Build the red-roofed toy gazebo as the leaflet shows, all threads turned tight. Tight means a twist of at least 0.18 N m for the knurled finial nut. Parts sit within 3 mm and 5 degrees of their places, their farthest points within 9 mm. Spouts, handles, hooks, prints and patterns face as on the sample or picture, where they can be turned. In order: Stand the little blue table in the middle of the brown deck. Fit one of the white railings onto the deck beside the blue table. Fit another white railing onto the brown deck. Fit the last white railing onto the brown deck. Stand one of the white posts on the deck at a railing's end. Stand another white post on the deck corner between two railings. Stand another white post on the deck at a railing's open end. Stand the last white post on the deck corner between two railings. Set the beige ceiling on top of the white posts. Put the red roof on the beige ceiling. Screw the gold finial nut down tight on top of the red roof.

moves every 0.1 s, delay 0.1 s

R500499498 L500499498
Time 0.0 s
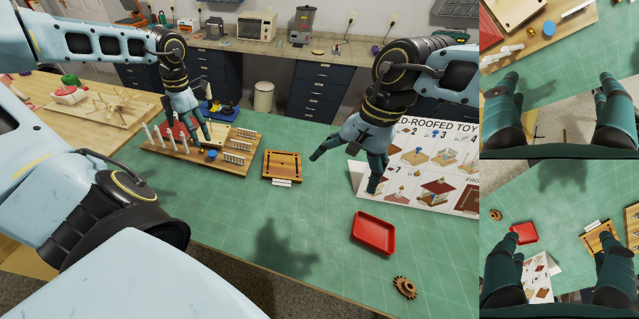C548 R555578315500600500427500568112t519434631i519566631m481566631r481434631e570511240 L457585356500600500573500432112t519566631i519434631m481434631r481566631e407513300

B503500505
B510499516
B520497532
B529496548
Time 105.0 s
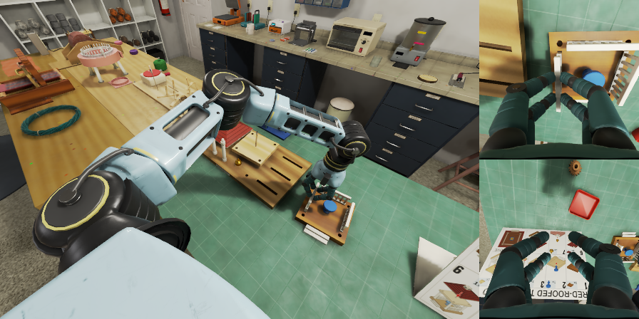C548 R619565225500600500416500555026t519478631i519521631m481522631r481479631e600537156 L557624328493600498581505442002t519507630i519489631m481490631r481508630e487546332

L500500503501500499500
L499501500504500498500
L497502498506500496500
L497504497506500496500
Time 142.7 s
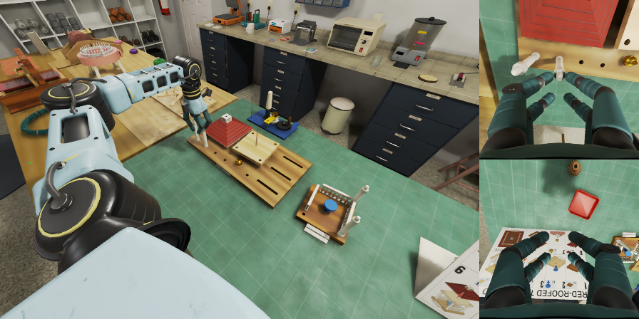C548 R620565225500600500416500555026t519478631i519521631m481522631r481479631e601537156 L455610393501600500582500442015t519516630i519485631m481486631r481515631e416549327

Lt500497500i500504500m500505500r500496500
Lt500497500m500505500r500496500
Lt499502500i500504500m500505500r500496500
Li500502500m500505500r500496500
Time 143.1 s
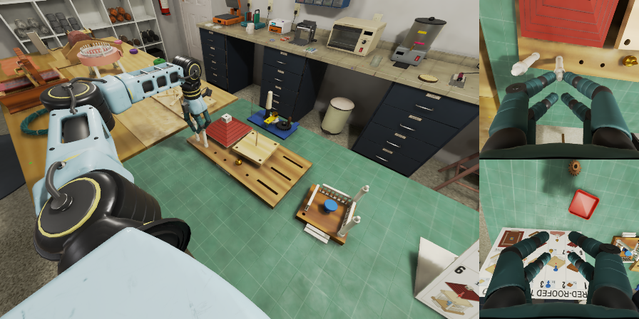C548 R620565225500600500416500555026t519478631i519521631m481522631r481479631e601537156 L455610393501600500582500442008t519513631i519488631m481492631r481510631e416549327

Li500499500r500496500
Li500499500m500501500r500499500
Lt500496499i500507497m500507496r500493497
Lt500491497i500515494m500514492r500486493
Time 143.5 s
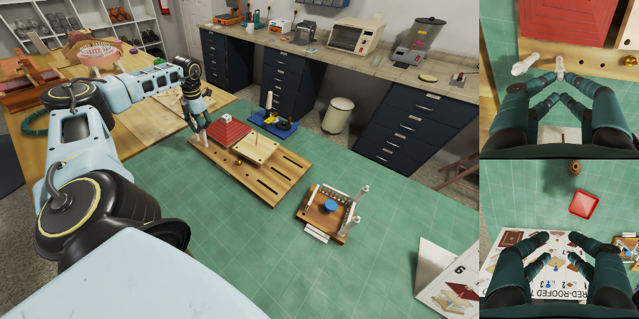C548 R620565225500600500416500555026t519478631i519521631m481522631r481479631e601537156 L455610393501600500582500442011t518516630i519489631m481494632r481508631e416549327

Lt500497501i500504501m500501500r500496500
Lt500499500i500502499m500505498r500495498
Lt500494497i500509495m500512494r500488494
Lt500489494i500517490m500520489r500481489
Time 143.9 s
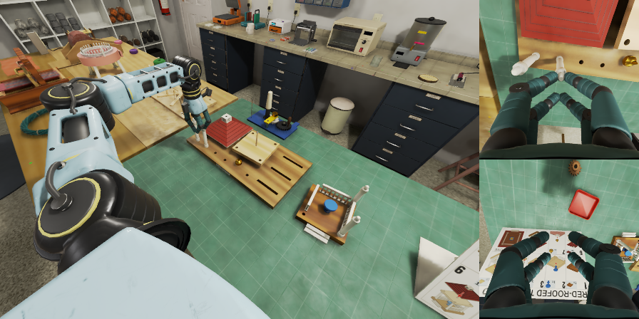C548 R620565225500600500416500555026t519478631i519521631m481522631r481479631e601537156 L455610393501600500582500442007t518514631i519491631m481495631r481507631e416549327

L499500499
Li500516492
hold
hold
L500489498
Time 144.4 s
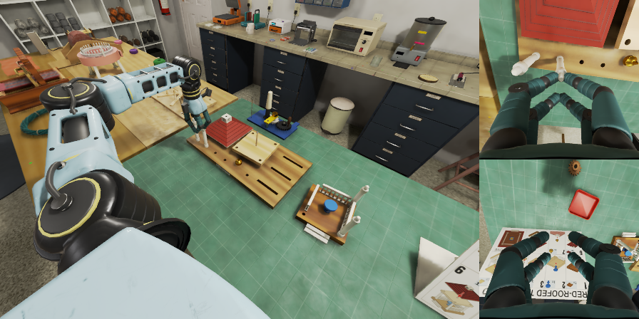C548 R620565225500600500416500555026t519478631i519521631m481522631r481479631e601537156 L455610393501600500582500442004t518513629i519492630m481496631r481506630e416549327

L500478498
L502467497
L506461494
L517462483
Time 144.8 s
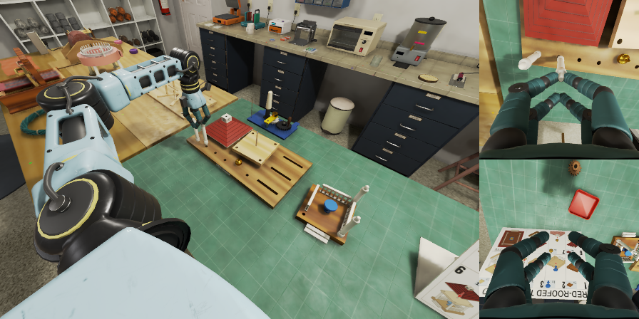C548 R620565225500600500416500555026t519478631i519521631m481522631r481479631e601537155 L456603392501600500582500442004t518513629i519492630m481496631r481506630e416549326

L529467471e500493499
L540478461e500495498
L546489455e502495501
L549497452
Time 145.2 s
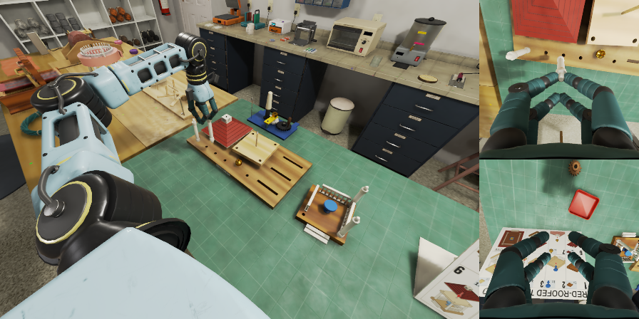C548 R620565225500600500416500555026t519478631i519521631m481522631r481479631e601537155 L466593383500600501582500442004t518513629i519492630m481496631r481506630e415547326

L551499451
L551500451
L551500452
L550500451
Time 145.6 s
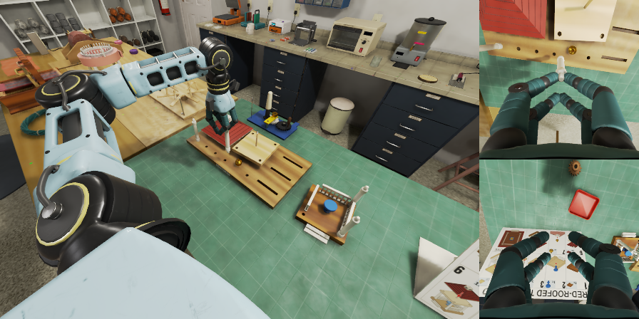C548 R620565225500600500416500555026t519478631i519521631m481522631r481479631e601537156 L483592367500600501582501442004t518513629i519492630m481496631r481506631e417546327

L550500451e526486513
L550500451
L550500451
L550500451
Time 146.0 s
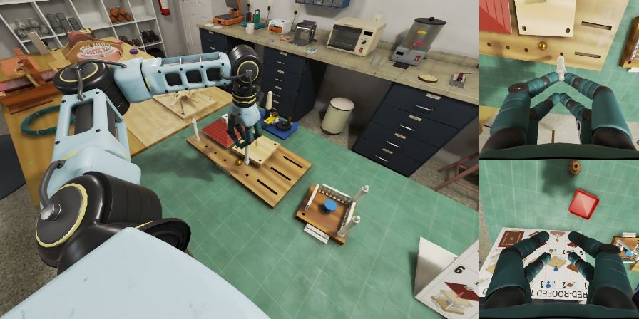C548 R620565225500600500416500555026t519478631i519521631m481522631r481479631e601537156 L501592351500600501582501442004t518513629i519492630m481496631r481506631e425542331

L550501451
L551501451e549484511
L551500451e553484508
L550500451e556484504
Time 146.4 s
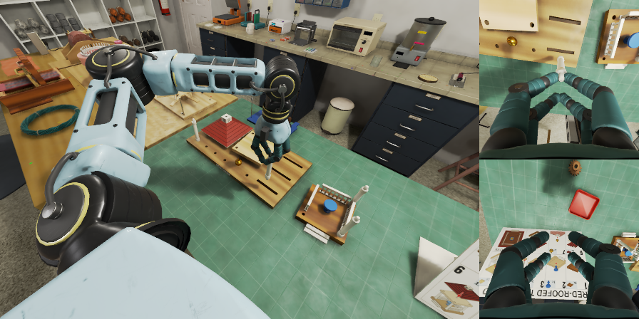C548 R619565225500600500416500555026t519478631i519521631m481522631r481479631e600537156 L518592335500600501582501442004t518513629i519492630m481496631r481506631e439537336

L550500452
L549503453
L546507455
L534518466
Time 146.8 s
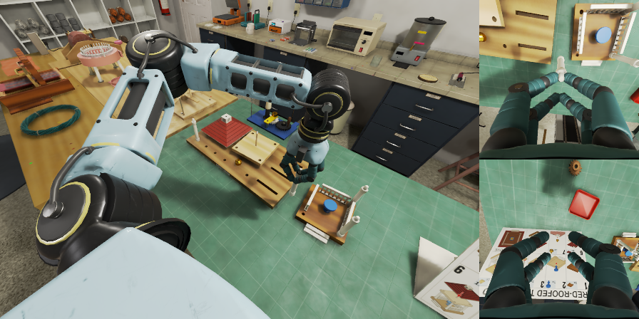C548 R619565225500600500416500555026t519478631i519521631m481522631r481479631e600537156 L535592320500600501581501442004t518513629i519492630m481496631r481506631e458532337

L521528478
L509531490
L502526496
L499516499
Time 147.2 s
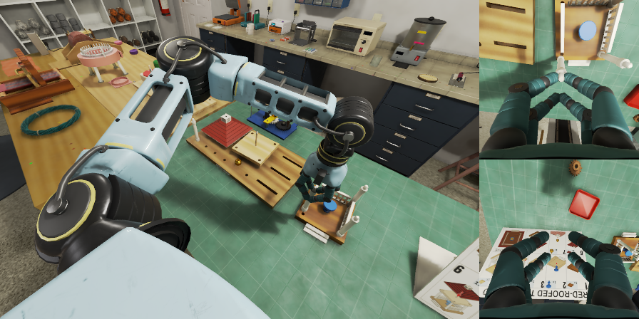C548 R619565225500600500416500555026t519478631i519521631m481522631r481479631e600537156 L543601313500600500582500442004t518513629i519492630m481496631r481506631e470534336

hold
L499502500500500500500
hold
hold
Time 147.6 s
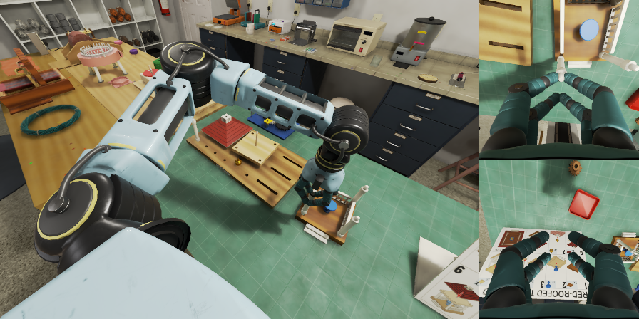C548 R619565225500600500416500555026t519478631i519521631m481522631r481479631e600537156 L543604312500600500582500442004t518513629i519492630m481496631r481506630e471535336

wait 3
L497500500
hold
hold
L498499501
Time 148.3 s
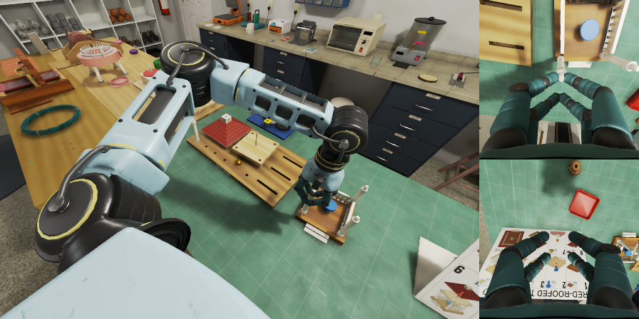C548 R619565225500600500416500555026t519478631i519521631m481522631r481479631e600537156 L543604312500600500582500442004t518513629i519492630m481496631r481506630e471535336

hold
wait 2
L502503501
L505506502
L505509502500500501500
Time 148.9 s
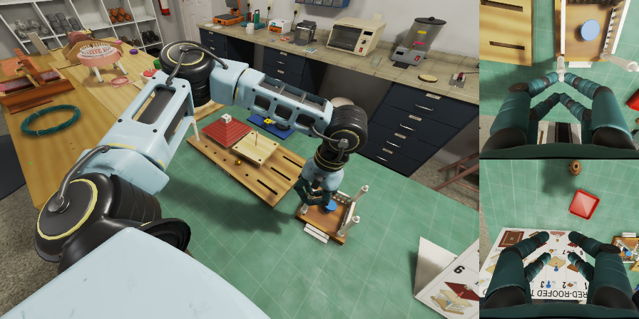C548 R619565225500600500416500555026t519478631i519521631m481522631r481479631e600537156 L543604313500600500582500442004t518513629i519492630m481496631r481506630e471536336

L503508501e508500498
L500505500
L499502499
hold
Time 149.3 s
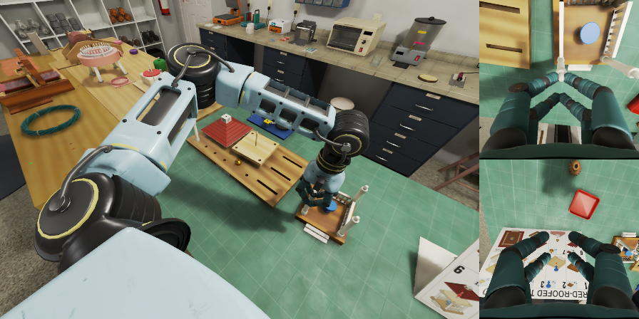C548 R619565225500600500416500555026t519478631i519521631m481522631r481479631e600537156 L544607313499600500582501442004t518513629i519492630m481496631r481506630e473536336

hold
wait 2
L499503501
L498505501
L498507501
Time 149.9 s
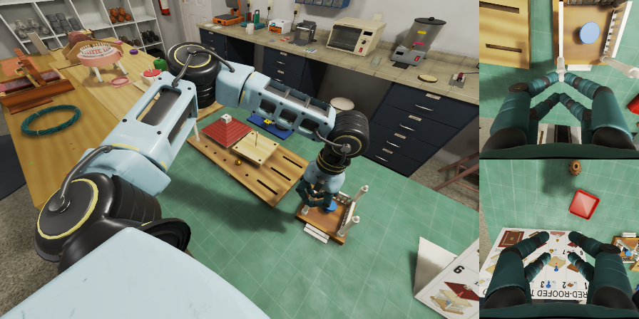C548 R619565225500600500416500555026t519478631i519521631m481522631r481479631e600537156 L545607313499600500582501442004t518513629i519492630m481496631r481506630e474536336

L498508501
L498509501499500501500t501491497i500516492
L498510500
L498511500
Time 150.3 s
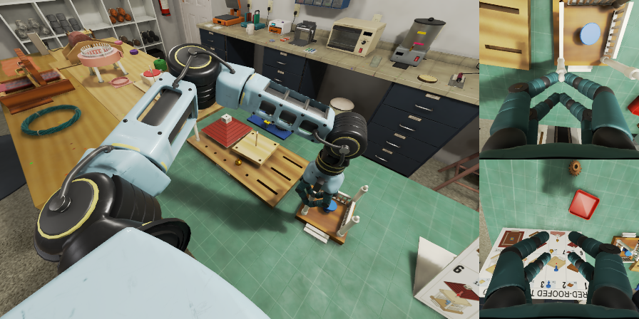C548 R620565225500600500416500555026t519478631i519521631m481522631r481479631e600537156 L545608314500600501582501442004t518513629i519493629m481496631r481506631e474537336

L498512500
L498512501498500501500
L498512501
L498512501
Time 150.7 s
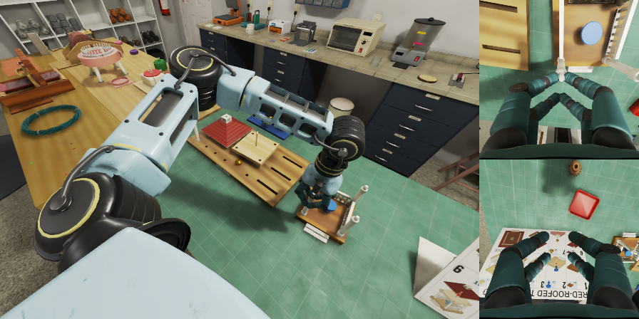C548 R620565225500600500416500555026t519478631i519521631m481522631r481479631e600537156 L545610314499600500582501442004t519513629i519493629m481496631r481506630e474538337

L498514501499500502500
hold
hold
hold
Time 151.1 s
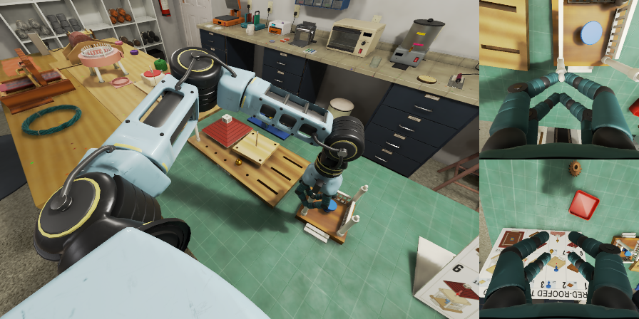C548 R620565225500600500416500555026t519478631i519521631m481522631r481479631e601537157 L545611315500600500582500442004t519513629i519493629m481496631r481506631e475538337

L498509502
L498505501499500501500
L498502501
L498499500500500500500t500492498i500512495m500515493r500486493
L498499500t500497499i500504498m500505498r500495498
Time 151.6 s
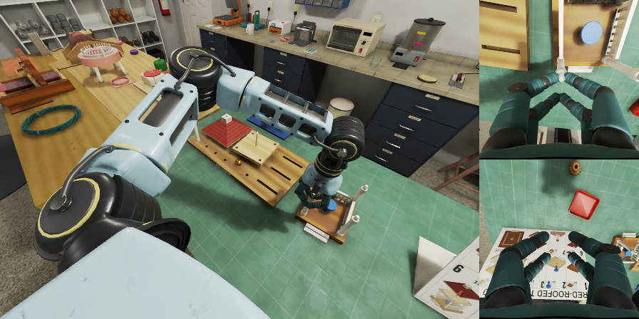C548 R620565225500600500416500555026t519478631i519521631m481522631r481479631e601537157 L545610314500600501582501442004t519513629i519493629m481496631r481506630e474538337

Lt500501500i500499500m500499500r500501500
Lt500503500i500497500m500497500r500503500
Lt500505500i500495500m500495500r500505500
Lt500510501i500490501m500486500r500512500
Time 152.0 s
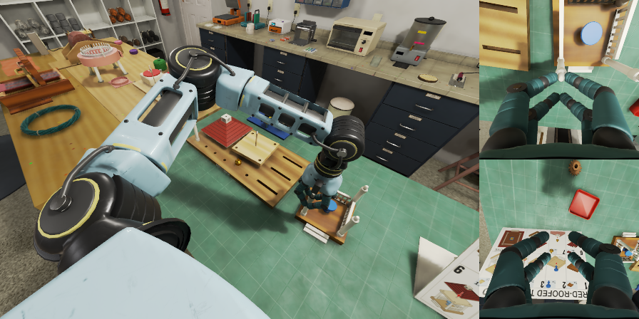C548 R619565225500600500416500555026t519478631i519521631m481522631r481479631e600537156 L544610314500600501582501442008t519515629i519491630m481494631r481508631e473537336

Lt500508501i500490501
Lt500502501m500489500r500509500
L499498500i500496501
L499489500
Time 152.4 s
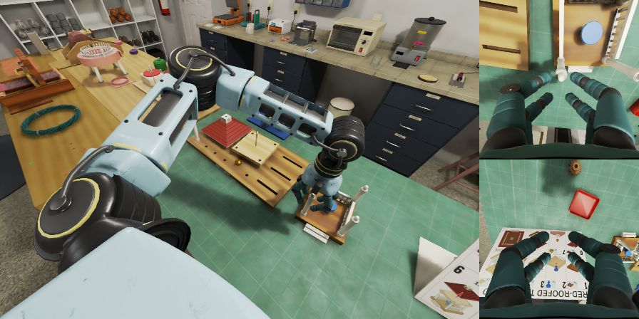C548 R619565225500600500416500555026t519478631i519521631m481522631r481479631e600537156 L544610314499600501582501442026t519523630i519481630m481481631r481519631e474537336

L497479501
L489471508
L478469518
L465477531
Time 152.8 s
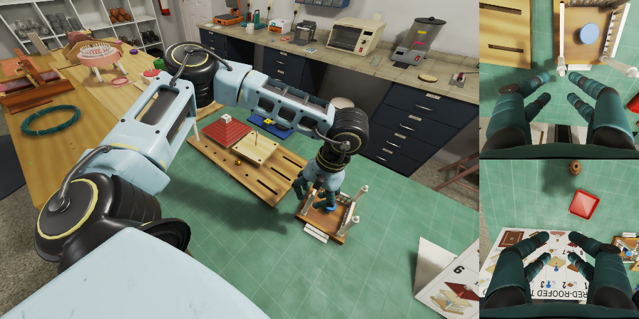C548 R619565225500600500416500555026t519478631i519521631m481522631r481479631e600537156 L544604314500600501582501442025t519521630i519479631m481479631r481521631e471535336

L454488539
L448497545e444505503
L447500547
L447500547
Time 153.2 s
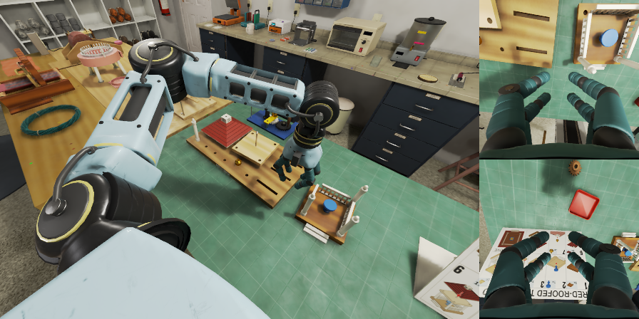C548 R619565225500600500416500555026t519478631i519521631m481522631r481479631e600537156 L530598326500600500581500442025t519521630i519479631m481479631r481521631e455535338

L447500546
L447500546
L446501546
L446501547
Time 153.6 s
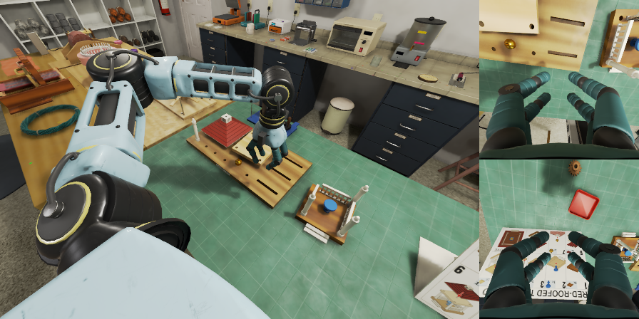C548 R619565225500600500416500555026t519478631i519521631m481522631r481479631e600537156 L513598342500600500582500442025t519521630i519479631m481479631r481521631e436539336

L446501547
L447501547
L447501546
L447501546
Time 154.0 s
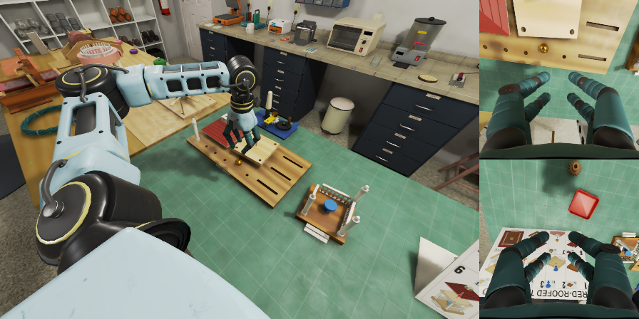C548 R620565225500600500416500555026t519478631i519521631m481522631r481479631e601537156 L495598358500600500582500442025t519521630i519479631m481479631r481521631e423544331

L447501547
L447501547
L447500547
L447500546
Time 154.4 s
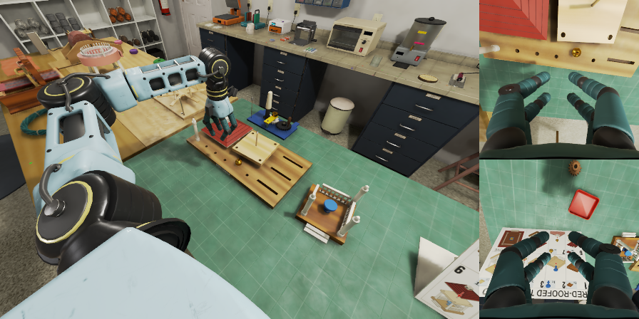C548 R620565225500600500416500555026t519478631i519521631m481522631r481479631e601537156 L477599374500600500581500442025t519521630i519479631m481479631r481521631e417547327

L447500546
L447501546500500500500e507496504
L449501544e512493507
L454501540
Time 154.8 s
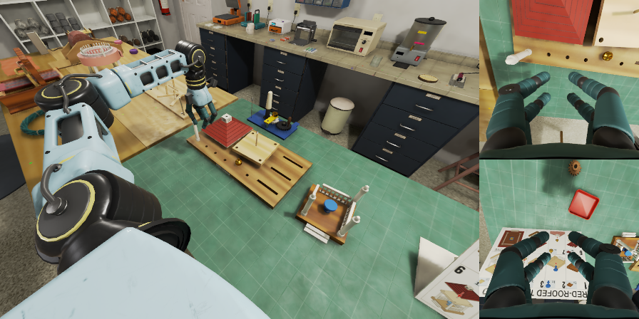C548 R620565225500600500416500555026t519478631i519521631m481522631r481479631e601537156 L459599390501600499582499442025t519521630i519479631m481479631r481521631e416548327

L462502533502500501500
L473507523
L484512513
L493510506
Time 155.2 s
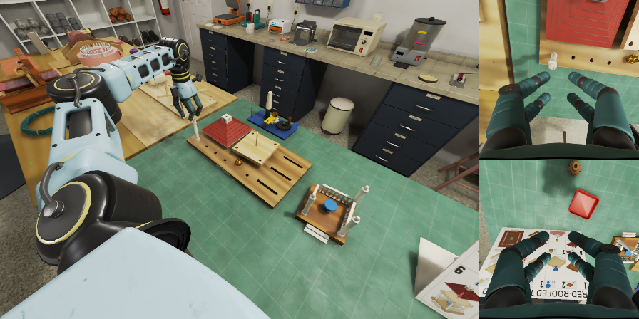C548 R620565225500600500416500555026t519478631i519521631m481522631r481479631e601537155 L446600402501600499581498442025t519521630i519479631m481479631r481521631e421546329

hold
hold
hold
hold
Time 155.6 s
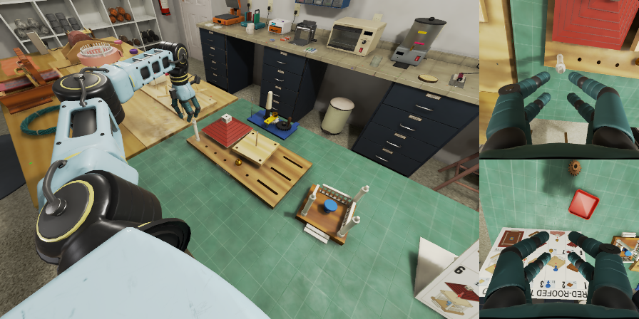C548 R620565225500600500416500555026t519478631i519521631m481522631r481479631e601537155 L444603403500600500581500442025t519521630i519479631m481479631r481521631e422546330

hold
L500499498
L501499497
hold
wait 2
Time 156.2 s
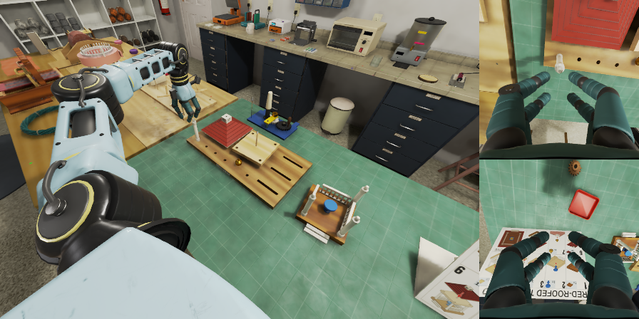C548 R620565225500600500416500555026t519478631i519521631m481522631r481479631e601537155 L444603403500600500582500442025t519521630i519479631m481479631r481521631e421546330

L500505499
L500511499
L500515499
L499515499
L499512499
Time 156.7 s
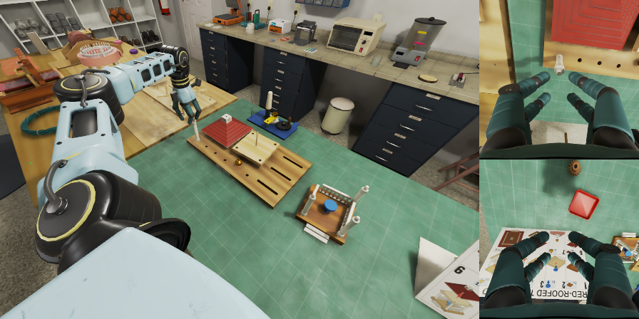C548 R620565225500600500416500555026t519478631i519521631m481522631r481479631e601537155 L445606403500600500581500442025t519521630i519479631m481479631r481521631e422547330

L499510498
hold
hold
L500500499
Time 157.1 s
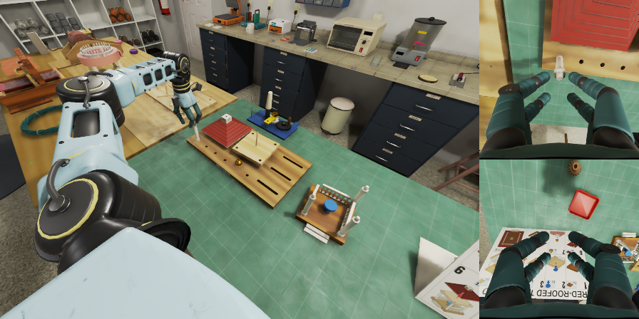C548 R620565225500600500416500555026t519478631i519521631m481522631r481479631e601537155 L444610403500600500581500442025t519521630i519479631m481479631r481521631e422548330

Lt500496501i500505500m500506500r500495500
hold
Lt500496500i500505500r500495500
Lt500495500i500505500m500506500r500495500
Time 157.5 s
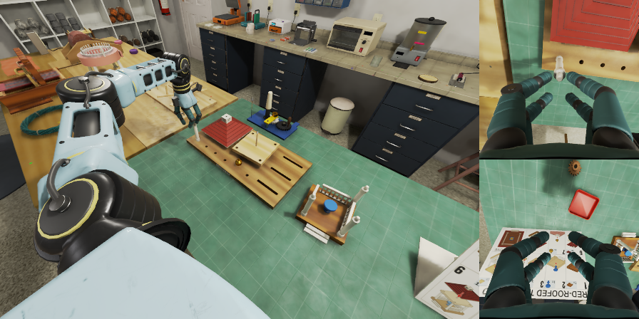C548 R620565225500600500416500555026t519478631i519521631m481522631r481479631e601537155 L444610403500600500581500442018t519518631i519483631m481483631r481517631e422548330

Lt500494500i500505500m500506500r500495500
Li500505500m500506500r500495500
Lt500495500i500505500m500506500r500495500
Lt500494500i500505500m500506500r500495500
